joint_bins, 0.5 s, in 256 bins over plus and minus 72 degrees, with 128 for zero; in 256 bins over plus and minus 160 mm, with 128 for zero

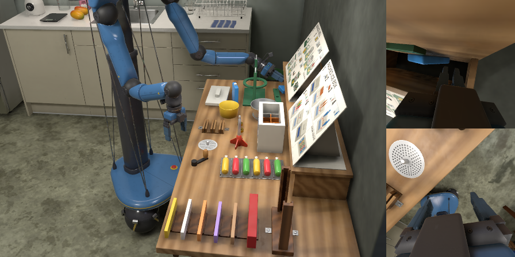R joints 4 16 98 0 -113 -4, 520 -248 76, 0 0 -100, 0 -100 0, 94. L joints 48 17 68 54 -38 116, 576 603 47, 87 22 -43, -24 97 0, 14. Torso joints 722. Base. Camera 1618 -1341 1063, -57 63 -53, 75 66 -3

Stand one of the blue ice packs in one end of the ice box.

128 128 128 128 128 128 255 124 135 110 142 137 113 39 128 128 128 128
